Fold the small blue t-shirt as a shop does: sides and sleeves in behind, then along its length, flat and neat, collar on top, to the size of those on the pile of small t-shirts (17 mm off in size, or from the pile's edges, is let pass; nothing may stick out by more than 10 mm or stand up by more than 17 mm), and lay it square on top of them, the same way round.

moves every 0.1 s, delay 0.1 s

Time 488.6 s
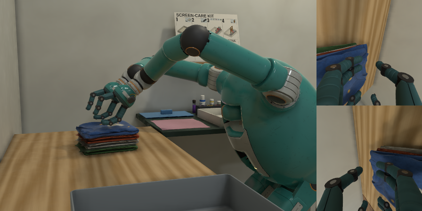C508 R433556591431563465559578521030t500476645i512524647m488523646e498512682 L447556562426563476443423473030t500524645i512477646m488477647e527491518

R488509495 L488509495
R491510496 L491511496
R495512499 L496511498
R498511500 L499510500e498503503
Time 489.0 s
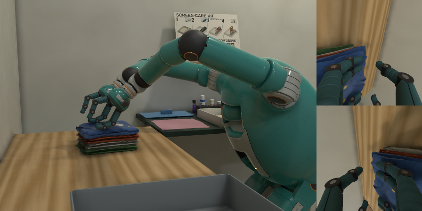C508 R429560589430563465559578521030t500476645i512523647m488523646e497513679 L443561560426563476443423473030t500524645i512477646m488477647e526495518

R500511500 L500511501
R501510500 L500510500
R500508500 L500509499
R500506500 L500505500
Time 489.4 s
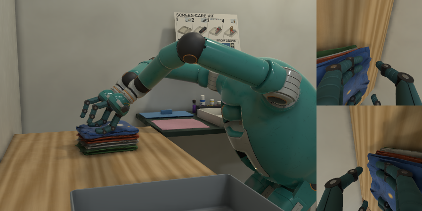C508 R429564589430562465559578521029t500476645i512522647m488523646e496515679 L443565560426563476443423473029t500524645i512478646m488477646e525496518

Rm500500501 L500503500
hold
R499499500 L499499499i500498501
R499495500i500503501 L499494499i500497501
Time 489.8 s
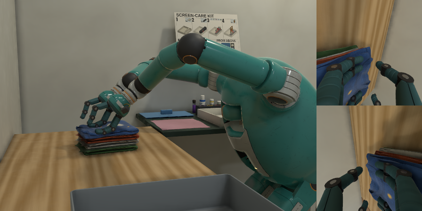C508 R429564589430563465559578521028t500476645i512521646m488522647e496515679 L443565560426563476443423473028t500524645i512479646m488478646e525496518

R499489500m500502500 L499489499
R499484500i500503500 L499485500
R498482499i500501500m500501500 L498482499i500500499
R496483498i500499500 L496483498i500501500
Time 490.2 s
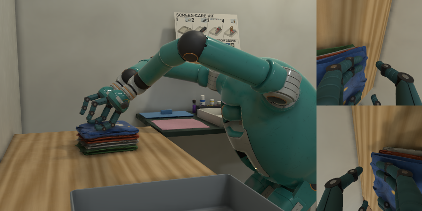C508 R429559589430563465559578521030t500476645i512524647m488524647e497513679 L443559560426563476443423473030t500524645i512476647m488477646e526494518

R497489498i500499500m500499500 L497489499
L499496500
hold
hold
R494491498 L494491497
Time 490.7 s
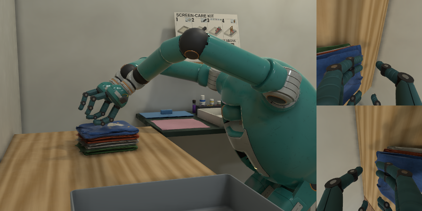C508 R428556589430563465559578521030t500476645i512523647m488523647e497512678 L442556560426563476443423473030t500524645i512477647m488477646e527493517

R489483496 L489483495e503492503
R492486496 L492486496e502494503
hold
hold
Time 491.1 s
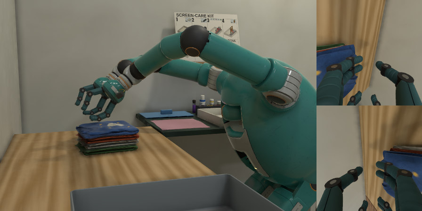C508 R425551587430563465559578521029t500476645i512523647m488523647e496510676 L439551558426563476443423473029t500524645i512477647m488477646e527491518

hold
R497501500502500496500t500492500i500508500m500508500 L497500501501500496500t500509500i500492500m500492500
R495502499505500491500t500490500i500510500m500510500 L495501501502500491500t500510500i500490500m500490500
R494503498506500490500 L494503500503499489500
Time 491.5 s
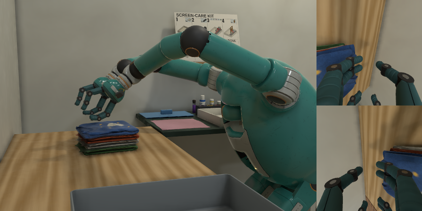C508 R424551588433566466562575523037t500472646i512527647m488526647e495509674 L438551559429566477440425472038t500528645i512474647m488473647e527492519

R495505498506500490500 L495505500504500489500t500504500
R496506499505500490500t500498500m500502500 L496506500504500489500
R497506499505500490500 L496507500503500490500
R497507499505500490500 L497508500503500490500
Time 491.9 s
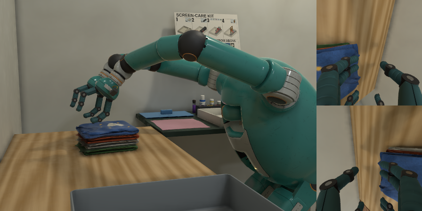C508 R423554587444578472573563528049t500466646i512533647m488533647e493509667 L436553559441578480428438468049t500534645i512467647m488467647e525496521

R498509499505500491500 L498509501503500490500
R499511500504500492500e497498486 L498510500503500491500
R499513500503500494500e497502489 L499513501502500493500
R499513500503500495500e497504490 L499513500502500495500
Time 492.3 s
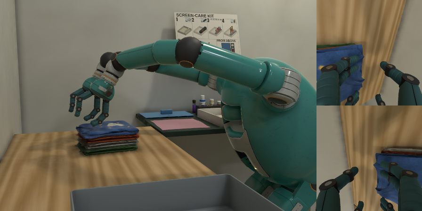C508 R422558587454586477580551532050t500466646i512533647m488533647e492509661 L436558559452586484421450466050t500534645i512467647m488467647e522501524

R500514500503500495500 L500514500502500495500
R500510500501500496500 L499510500
R500509500 L500509500
R500506500 L499506500500500499500
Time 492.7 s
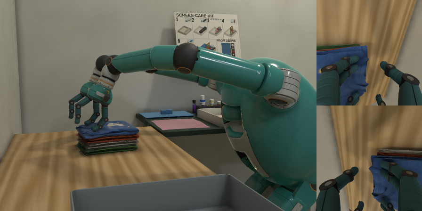C508 R422563587460589479583545533050t500466646i512533647m488533647e491511658 L436563559457589486418455465050t500534645i512467647m488467647e521504524

R500505500501500500500 L500505499
R500504500501500499500 L500504500
R500503500
Ri500501500
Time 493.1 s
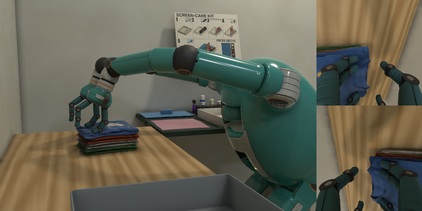C508 R422565587461590480583544534049t500466646i512532647m488533647e491512658 L436565559458590486417456465050t500534645i512468647m488467646e521505525

L500501499501500499500i500499500
R499501499i500502500
R499501498m500501500 L500501498500500500500
R500501498i500503500 L500501498
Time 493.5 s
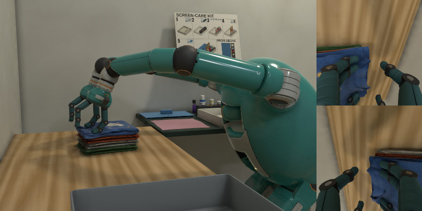C508 R422565587461590480583544534049t500466646i512532646m488532647e490512657 L436565559459590487417457465049t500534645i512468647m488467646e521505524

R500501498 L500500497
R500501497m500501500 L501500496i500498500m500499500
R500501497i500503501 L501500496
R500500497 L501500497
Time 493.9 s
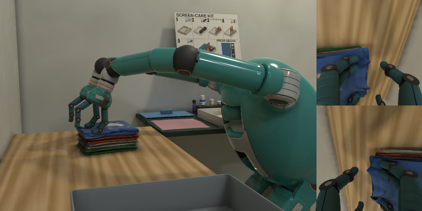C508 R422565586461590480583544534049t500466646i512532646m488533647e490512657 L436565558458590486417456465050t500534645i512467647m488467646e521505523

R500500497i500503501 L500501497
R500501497m500501500 L500501498
hold
Rm500501500
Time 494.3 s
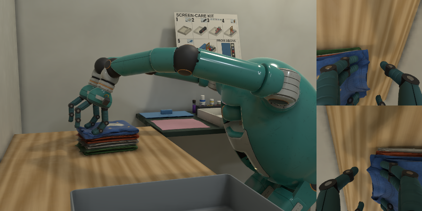C508 R422565585461590480583544534050t500466646i512533646m488533646e490512656 L436565557458590486417456465050t500534645i512467647m488467646e521505522

hold
Rm500501500
hold
hold
L500501499m500499501
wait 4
Ri500502501m500501501 Li500500499
R499499499t500505500i500492500m500492500 L499499499t500492500i500508500m500506499
R500495499i500490500m500490500 L499495500t500490500i500510500
R500492499499500501500t500505500i500495500m500495500 L500492500499500501500t500495500i500504501m500506500
R500490501499500502500t500505500i500495500m500495500 L500490501499500502500t500496500i500505500m500505500
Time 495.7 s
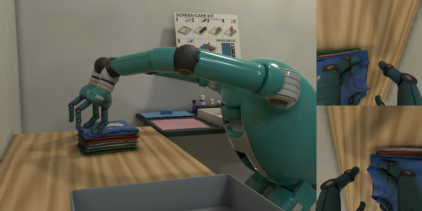C508 R422564585461590480583544534039t500470646i512526647m488526647e490511656 L436564556458590486417456465037t500527645i512474646m488471646e522504522

R501488501498499503500t500505500 L501488501499501504500i500503500m500505500
R503487500496497506500t500503499i500497499 L501487503499503507500t500496499i500503499m500502499
R505487500495496508500t500508498i500493498m500493498 L502487505499504509500t500499500i500501500m500502500
R508487500494495508500t500501500i500499500m500499500 L503486508498505510500
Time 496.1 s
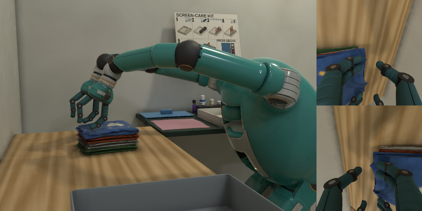C508 R423558585455586475579551534030t500475645i512523646m488523647e492510662 L436559557451586486420449468030t500523645i512477646m488476646e524500519

R508488500494495508500i500501501 L503487509498505510500
R506491499494495509500i500503501m500503501 L501490509498505510500
R504495497495495508500e506499517 L499495508498505509500
R502499496495495507500e504500512 L497500507498505509500
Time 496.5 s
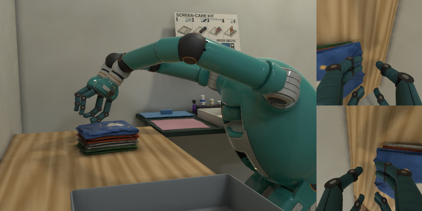C508 R426554584447577465569563535029t500476645i512522647m488522647e494509670 L437554561438577488426437475030t500524645i512477647m488477647e526495517

R501503494495495507500 L496503506498505509500
R501506493495495507500 L495506507498505508500
R500507494495495507500 L495507506498505508500
R500506496495495508500 L496508504498505508500e500501499
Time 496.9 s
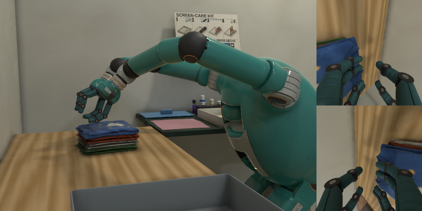C508 R426555581443569456560572535030t500476645i512523647m488523647e495512674 L435555564428569490433428483030t500524645i512477647m488477647e525496516

R500508498496496506500 L498508502499504507500
R500509499 L499509501
R500511500 L500511500
R500512499 L500512500
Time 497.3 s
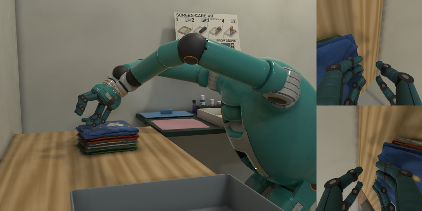C508 R426558580440563450553578534030t500476645i512523647m488523647e495515676 L434559565422563493439422486030t500524645i512477647m488477647e525497516

R500513500 L500512500
R500512500 L500512500
R500510500 L500510500
R500507500 L500508500
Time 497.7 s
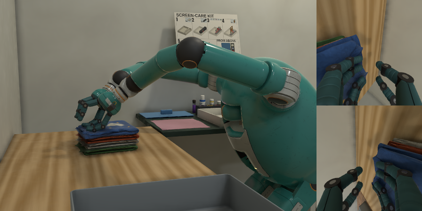C508 R426563580440563450553577534030t500476645i512523647m488523647e495517675 L434564565422563493438422486030t500524645i512477647m488477647e524500516

R500505500 L500505500
hold
R499497500 L499497500
R499486500 L499486500
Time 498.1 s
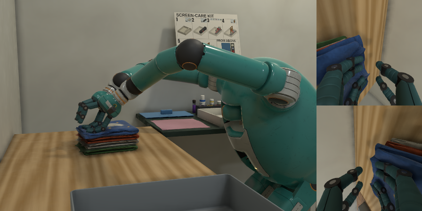C508 R426564580440563450553577534029t500476645i512521646m488522647e495517675 L434565565423563493438422486029t500524645i512479646m488478646e524501516

R501480501i500503501 L502480501
R506482502i500501500 L506481502e505486500
R510487504 L510487504
R512491506 L512491505
